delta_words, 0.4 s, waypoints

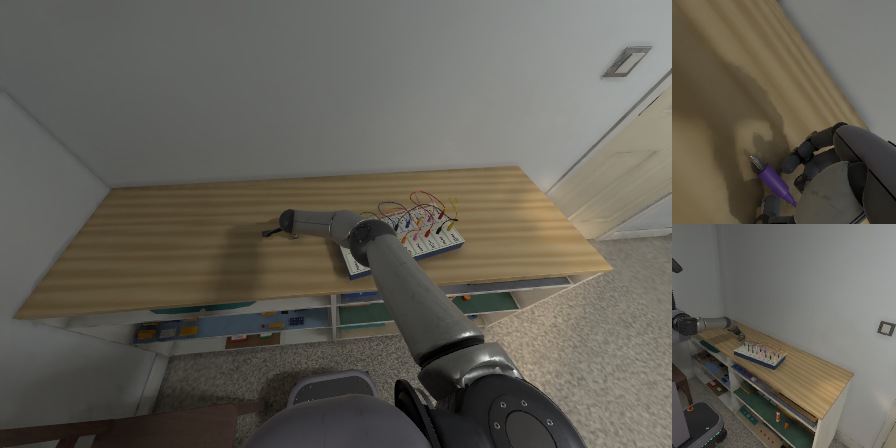R -148 672 489, 0 100 0, -9 0 100, 14, tips 14 21 91, 14 57 92, 5 37 62, -8 34 55. Base. Head -8 52. Camera 672, 0 79 61, 100 0 0

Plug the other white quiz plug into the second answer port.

R down 3 tipaway 0 close 9t500504500i501492500m500500500r500500500 B500500500
